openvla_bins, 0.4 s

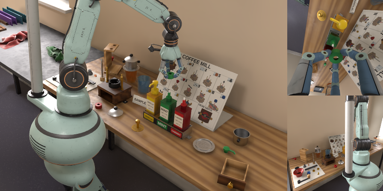R 119 -97 1571, 1 84 55, 76 -36 54, 28, tips 0 -19 146, 19 12 146, -20 13 145. Base. Camera 1036, 3 -85 -53

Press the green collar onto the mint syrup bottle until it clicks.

128 145 131 127 124 134 24 128 121 135 135 132 140 121 132 140 128 128 128
